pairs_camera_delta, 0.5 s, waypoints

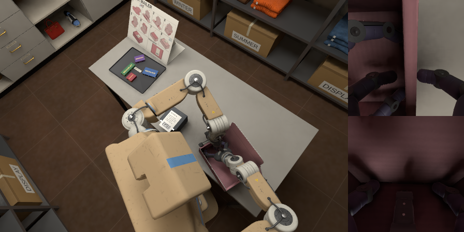R 218 172 1118, -25 -20 95, -87 48 -13, 76, tips 0 -47 146, 0 46 146. L 212 159 1120, 9 40 91, -50 -77 39, 25, tips 0 22 131, 0 -19 131. Base. Camera 1125, -9 -40 -91

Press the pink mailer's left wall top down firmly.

R: position x=+1 y=+3 z=+8 rotation rx=-0.4 ry=+0.6 rz=+0.0 grip=+1 thumb thumb_x=+0 thumb_y=-1 thumb_z=+0 index index_x=+0 index_y=+0 index_z=+1 | L: position x=-4 y=-14 z=-22 rotation rx=+0.1 ry=+0.1 rz=+0.5 grip=+2 thumb thumb_x=+0 thumb_y=-1 thumb_z=-1 index index_x=+0 index_y=-2 index_z=-1 | base forward=+0 left=+0 turn_left=+0.0
